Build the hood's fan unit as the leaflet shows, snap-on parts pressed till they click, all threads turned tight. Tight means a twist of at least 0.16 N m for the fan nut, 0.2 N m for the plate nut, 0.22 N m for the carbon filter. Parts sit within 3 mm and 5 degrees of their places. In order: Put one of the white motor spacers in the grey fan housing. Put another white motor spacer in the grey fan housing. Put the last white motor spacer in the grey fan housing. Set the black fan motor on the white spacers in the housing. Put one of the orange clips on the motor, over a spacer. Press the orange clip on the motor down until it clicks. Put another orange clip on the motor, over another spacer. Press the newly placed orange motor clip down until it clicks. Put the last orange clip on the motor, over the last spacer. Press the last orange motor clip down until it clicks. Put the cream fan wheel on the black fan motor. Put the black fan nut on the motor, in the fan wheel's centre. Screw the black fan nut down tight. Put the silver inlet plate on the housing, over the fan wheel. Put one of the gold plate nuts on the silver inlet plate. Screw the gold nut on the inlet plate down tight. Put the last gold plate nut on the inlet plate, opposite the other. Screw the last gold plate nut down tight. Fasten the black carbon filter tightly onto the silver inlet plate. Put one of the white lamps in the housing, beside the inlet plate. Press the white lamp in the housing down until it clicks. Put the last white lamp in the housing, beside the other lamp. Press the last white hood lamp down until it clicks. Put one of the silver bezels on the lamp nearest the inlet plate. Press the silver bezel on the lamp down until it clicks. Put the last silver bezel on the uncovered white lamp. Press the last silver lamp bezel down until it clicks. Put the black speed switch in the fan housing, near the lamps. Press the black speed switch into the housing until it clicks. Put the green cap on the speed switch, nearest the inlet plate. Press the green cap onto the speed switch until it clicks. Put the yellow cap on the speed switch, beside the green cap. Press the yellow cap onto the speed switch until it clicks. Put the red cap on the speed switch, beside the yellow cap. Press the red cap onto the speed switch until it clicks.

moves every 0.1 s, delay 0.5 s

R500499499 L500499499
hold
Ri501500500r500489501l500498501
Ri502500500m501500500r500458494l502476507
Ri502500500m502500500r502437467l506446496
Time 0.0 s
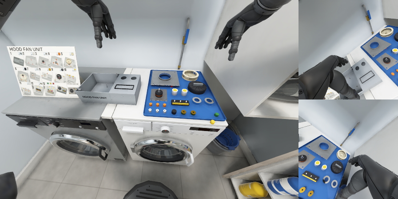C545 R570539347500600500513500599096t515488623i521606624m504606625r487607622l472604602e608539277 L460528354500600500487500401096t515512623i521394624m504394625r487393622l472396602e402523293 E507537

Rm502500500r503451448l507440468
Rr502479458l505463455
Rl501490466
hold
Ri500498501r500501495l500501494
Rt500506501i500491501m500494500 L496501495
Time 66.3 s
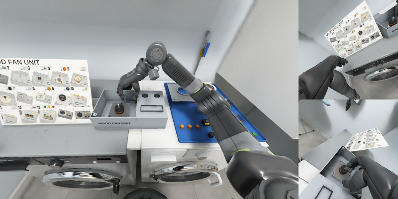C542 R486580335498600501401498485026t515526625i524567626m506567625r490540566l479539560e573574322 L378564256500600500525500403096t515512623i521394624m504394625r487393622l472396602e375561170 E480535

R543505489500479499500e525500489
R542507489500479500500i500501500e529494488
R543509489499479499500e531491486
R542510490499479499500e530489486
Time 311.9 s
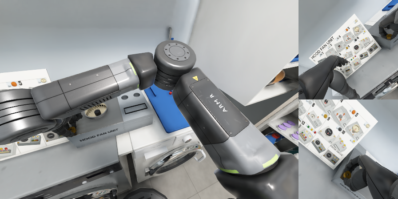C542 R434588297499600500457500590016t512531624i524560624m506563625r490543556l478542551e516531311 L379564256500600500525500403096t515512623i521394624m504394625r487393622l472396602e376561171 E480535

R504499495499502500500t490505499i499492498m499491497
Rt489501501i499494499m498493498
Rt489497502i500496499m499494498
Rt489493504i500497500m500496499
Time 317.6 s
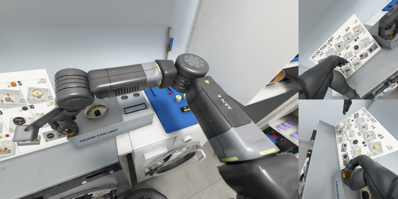C542 R434588297500600499404500527016t512532624i525562625m505562625r490540558l479540553e532540321 L378564256500600500525500403096t515512623i521394624m504394625r487393622l472396602e375562170 E480535

R501499500500508500500t509524491i497488496m499489495r500502499
R501499499500508500500t509526490i497487495m499488495
R501499499500506500500t510527489i497486495m499487494
Rt511529488i498485494m500486494
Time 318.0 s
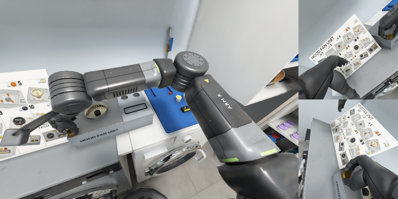C542 R434588297500600499407500536017t512531624i524562625m506563625r490541557l478541551e531539320 L378564256500600500525500403096t515512623i521394624m504394625r487393622l472396602e375562170 E480535

R501499500t512530488
hold
hold
R501499499500504500500t512528488i496486495
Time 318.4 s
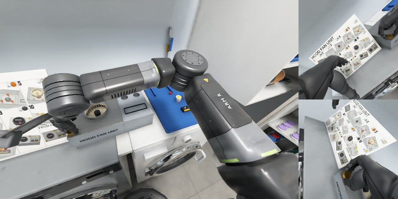C542 R434588297500600500411500545016t511531624i523562625m506563625r490543556l478542551e529537319 L378564256500600500525500403096t515512623i521394624m504394625r487393622l472396602e375562170 E480535

R501499499500507500500t512527489i496487495m498487494
R501499499500509500500m498487495
R501499499500509500500t513527490
R500499499500509500500t514527489i497486495m500489495
R500499498500509500500i497485495m501492496
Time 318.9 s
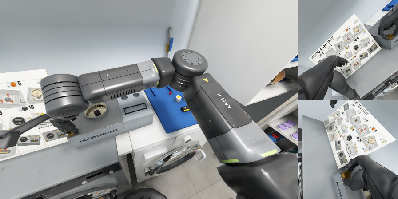C542 R434588297500600500411500546016t512531624i525562625m507563625r490543556l478542551e529537319 L378564256500600500525500403096t515512623i521394624m504394625r487393622l472396602e375562170 E480535

R500499498500509500500t514524491i497486495m501493497
R500499498500509500500t514525491e492494495
Ri497485495
Rt515525491i497486496
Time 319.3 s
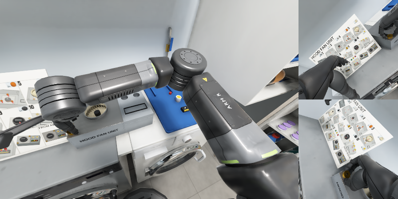C542 R434588297500600500417500555015t512532624i524563625m505560624r490543556l478542551e527536318 L378564256500600500525500403096t515512623i521394624m504394625r487393622l472396602e375562170 E480535

R500499498
Rt515523491i497487495m500493497
Rt503518494i498489496m500494498
Rt500509498i499494499m500497499
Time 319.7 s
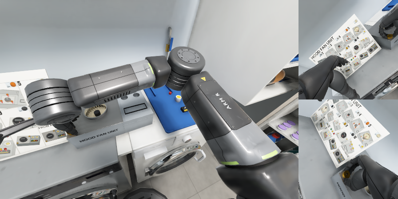C542 R434588297500600500424500564016t511531624i524563625m506561624r490543556l478542551e525534316 L378564256500600500525500403096t515512623i521394624m504394625r487393622l472396602e375562170 E480535

Rt499500500i500500501m500499500
Rt500499500i500501500m500501500
Rt500499500i500502500m500502500
Rt500499500i500502500m500502500
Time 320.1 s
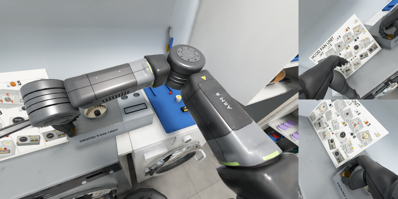C542 R434588297500600500424500565018t521530625i524564626m505562625r490543556l478542551e525534316 L378564256500600500525500403096t515512623i521394624m504394625r487393622l472396602e375562170 E480535

Rt500498500i500503500m500502500
Rt498495500i500506500m501505500r500499504l500499501
Rt496496499i500506499m501505499l501498505
Rt496498500m501503500r500497504l500499504
Rt497500500i500501500r500499505l500499502
R501499500500496500500i500498500m500499500r500499505l500500502
R501499500500489501500m500499500r500500504
R501499500500478501500t499500500i500498500
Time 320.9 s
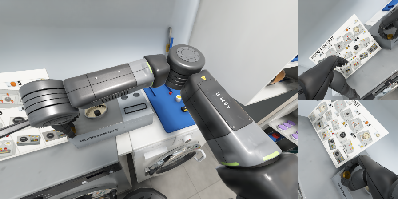C542 R434588297500600500424500565027t520526625i524568626m506567625r490542558l478541552e525534316 L378564256500600500525500403096t515512623i521394624m504394625r487393622l472396602e375561170 E480535

R502499501500466500500r500500501l500500502
R502499501500457500500r500500501e519519511
R501499501500455501500
R501499501500464501500l501500501
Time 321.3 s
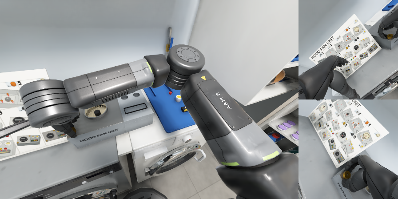C542 R434588297500600500422500562030t516525625i524570625m506569625r490540564l478540556e526535317 L378564256500600500525500403096t515512623i521394624m504394625r487393622l472396602e375561170 E480535

R501500500500480501500
R501499500
hold
hold
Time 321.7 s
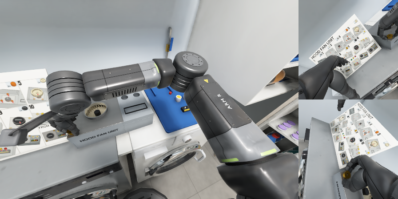C542 R434588297501600500402501521029t515525625i524568625m506568625r490540566l478540558e533542321 L378564256500600500525500403096t515512623i521394624m504394625r487393622l472396602e375561170 E480535

R501499500500500500500
Rt500504500i500498500m500498500
R501499500500499500500t500506500i500496500m500495500
Rt500506500i500496500
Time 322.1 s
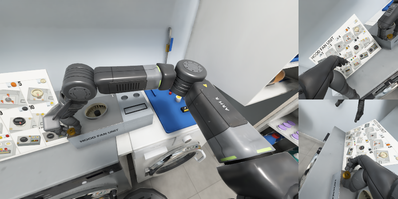C542 R434588297500600500400500496029t515525625i524568625m506568625r490540566l479540559e533545322 L378564256500600500525500403096t515512623i521394624m504394625r487393622l472396602e375562170 E480535

Rt500505500i500495500m500495500
Rt500500499i500495500m499500500
R501500500500501500500t501517495i499494498m499493497r500500499l500500499
Rt503532487i498488495m499486493r500500497l500500497
R502499500500503500500t503532487i498488495
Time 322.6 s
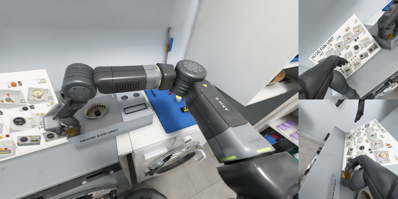C542 R434588297500600500400500495022t515529625i524565625m506565625r490540566l479540559e533545322 L378564256500600500525500403096t515512623i521394624m504394625r487393622l472396602e375562170 E480535

R501499500500505500500t504533485i498486495m500486494r500500497l501500498
R500499500500507500500t504536482i497483493m500484492r500500497l501501498
R500499499500508500500t505537482i496482493m500483492r500500497l501501498
R500499499500508501500t505537481r500500497l500500498
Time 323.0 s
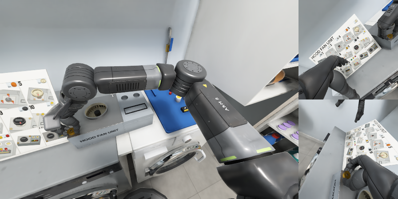C542 R434588297500600500400500496016t515532624i524563625m505562624r490540564l479540557e533545322 L378564256500600500525500403096t515512623i521394624m504394625r487393622l472396602e375562170 E480535

R500499500500508501500t506535483i497483494m500484493r500500497l500500498
R500499501500507500500t507533484i498485494m500485493l500500498
R500499501500508500500t507531486i497486495m500486494r500501498l500501498e496491497
R500499500500508500500t507528488i497488495m500487494r500501498
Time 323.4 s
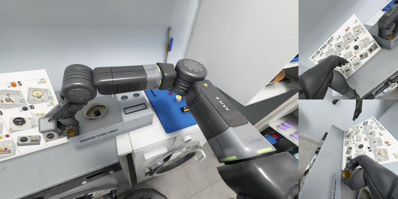C542 R434588297500600499400500504015t514532624i524562625m505562624r490540561l479540555e533544322 L378564256500600500525500403096t515512623i521394624m504394625r487393622l472396602e375562170 E480535

R500499500500508500500t507527489i497489496m500488495
R500499501500508500500t508526490r499501499l500501499
R500499501500508500500m500488495
R501499501500508500500t509526490r500501499
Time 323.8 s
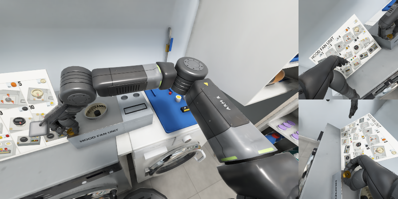C542 R434588297500600499401500515015t512532624i524562625m506563625r490541558l479541552e533542321 L378564256500600500525500403096t515512623i521394624m504394625r487393622l472396602e375562170 E480535

R501499501500507500500t510526490r500502499
R501499501501505500500
hold
Rt511527489
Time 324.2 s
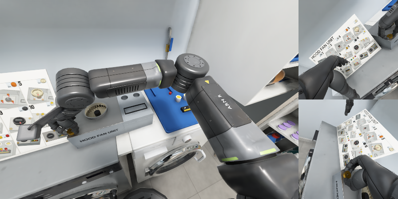C542 R434588297500600499403500524016t511532624i524562624m506563625r490541557l478542551e532540321 L378564256500600500525500403096t515512623i521394624m504394625r487393622l472396602e375562170 E480535

Rt510528489i497487495
hold
R500499499500502500500t511529488i497486495m499488495
R500499499500505500500t511530487i498485495
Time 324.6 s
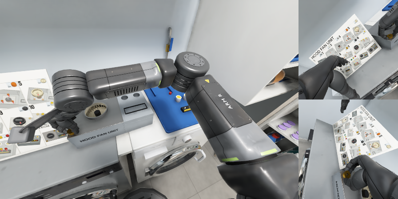C542 R434588297500600500405500530016t512532624i524563625m506562624r490543556l478542551e531539320 L378564256500600500525500403096t515512623i521394624m504394625r487393622l472396602e375562170 E480535

R500499499500507500500t511531486m499487494
R500499499500508501500
R500499499499508501500
R500499499500508500500t512530487m500489495
R500499499500508500500
R500499498500508500500t513529488
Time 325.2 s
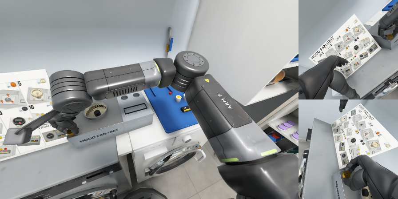C542 R434588297500600500406500534016t512532624i524563625m506562624r490543556l478542551e531538320 L378564256500600500525500403096t515512623i521394624m504394625r487393622l472396602e375562170 E480535

R500499498500508500500t514528488i497486495
R500499498500507500500
R500499498500507500500t514527489m500492497
R500499497500508500500t514526490m500494498
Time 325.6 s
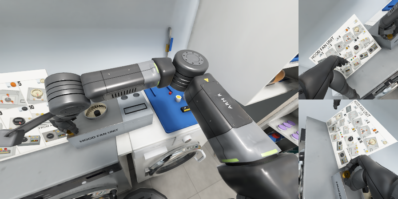C542 R434588297500600500410500544015t512532624i524562625m505562624r490543556l478542551e529537319 L378564256500600500525500403096t515512623i521394624m504394625r487393622l472396602e375562170 E480535

R500499497500507500500t514524491i497487495m500496498
Rt515523491
hold
Rt516524491
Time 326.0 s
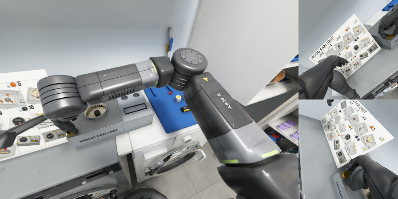C542 R434588297500600500414500552014t512532624i524563625m505559623r490543556l478542551e528536318 L378564256500600500525500403096t515512623i521394624m504394625r487393622l472396602e375562170 E480535

Rt516527489i496484494m500494498
Rt513521492i497487496m500495498
Rt505507498i499496499m500498499
Rt500499500i501500500m500501500
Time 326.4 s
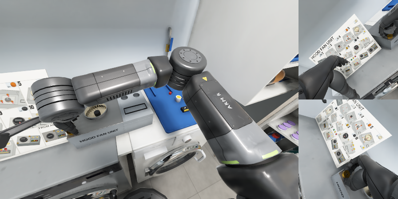C542 R434588297500600500418500557015t512532624i524564625m505559624r490543556l478542551e527535318 L378564256500600500525500403096t515512623i521394624m504394625r487393622l472396602e375562170 E480535

Rt500499500i500501500m500502500
Rt501499500i500502500m500502500
R500499498t502498500i500503500m500502500
Rt502497500i500505500m500504500
Rt502497500i500503500
Rt502498500i500501500m500503500
Rt501499500i500498500m501500500
Rt501499500i500499500m501501501r500499502l500499501
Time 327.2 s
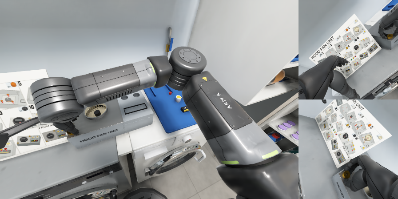C542 R434588297500600500418500557020t510529624i524565625m505562624r490543556l478542551e527535318 L378564256500600500525500403096t515512623i521394624m504394625r487393622l472396602e375562170 E480535

Rt502499500r500498506l501498505
Ri499500500m500502501r500499504l500498504
hold
Rr500500502l500500502
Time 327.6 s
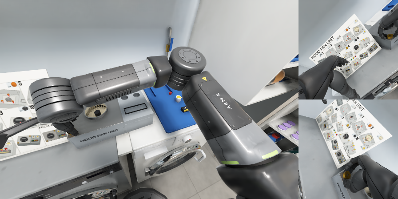C542 R434588297500600500418500557027t512526624i524568625m505566624r490543556l478542551e527535318 L378564256500600500525500403096t515512623i521394624m504394625r487393622l472396602e375562170 E480535

hold
Rr500500502
Rr500500502l500500502
R501499500500496501500r500500502
